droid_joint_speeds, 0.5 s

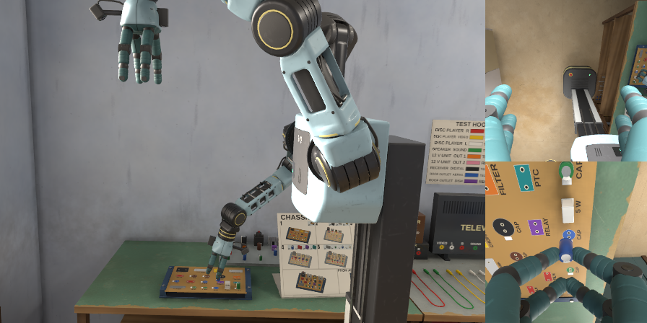R joints -26 62 -18 114 30 -51 -46, 332 -353 86, 29 -2 -96, 6 100 0, 9, tips 18 -13 130, 19 13 130, -19 5 128, -19 -5 127. L joints 156 14 -139 56 -28 111 -65, 460 181 730, 0 0 -100, 0 -100 0, 112, tips 19 66 131, 19 -66 131, -19 -66 131, -19 66 131. Torso joints 856. Base. Camera 296 959 702, -4 -99 -17, -100 3 3

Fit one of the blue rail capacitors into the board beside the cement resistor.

[0.05, -0.06, -0.02, -0.06, 0.01, 0.01, 0.00, 1.00, 0.000, 0.000, 0.000, 0.000, -0.002, 0.002, 0.000, 0.000, 0.000, 0.000, 0.000, 0.000, 0.00, 0.00, 0.00, 0.00, 0.00, 0.00, 0.00, 0.00, 0.000, 0.000, 0.000, 0.000, 0.000, 0.000, 0.000, 0.000, 0.000, 0.000, 0.000, 0.000, 0.000, 0.000, 0.000, 0.000]
